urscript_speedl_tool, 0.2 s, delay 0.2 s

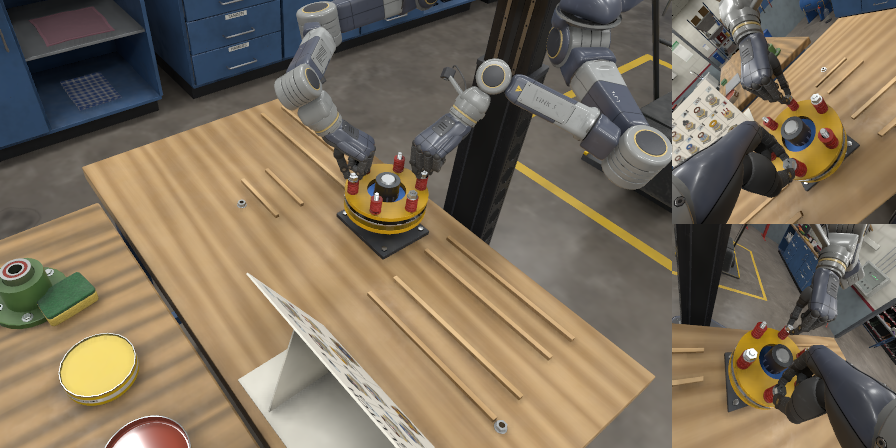R 66 739 916, 0 100 1, 100 0 -7, 3, tips 15 34 124, 16 60 126, 7 45 65, -10 42 58, -21 41 53. L 219 739 932, 0 100 0, 88 0 47, 2, tips 15 -36 124, 15 -61 125, 7 -45 62, -10 -42 56, -22 -42 51. Base. Camera 896, 3 70 72, 100 -4 0

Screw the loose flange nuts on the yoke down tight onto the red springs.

speedl(in_tool([0.003, 0.000, 0.000, 0.00, 0.00, 0.00]), a=5) # right
rq_move(255) # right
set_thumb([0.006, 0.016, -0.015]) # right
set_index([0.007, -0.015, -0.020]) # right
set_middle([0.000, 0.000, -0.005]) # right
set_ring([0.001, 0.004, -0.007]) # right
set_little([0.000, 0.005, -0.001]) # right
speedl(in_tool([0.000, 0.000, 0.000, 0.00, 0.00, 0.00]), a=5) # left
rq_move(255) # left
set_thumb([0.000, 0.000, 0.000]) # left
set_index([0.000, 0.000, 0.000]) # left
set_middle([0.000, 0.000, 0.000]) # left
set_ring([0.000, 0.000, 0.000]) # left
set_little([0.000, 0.000, 0.000]) # left
set_base([0.000, 0.000, 0.00])
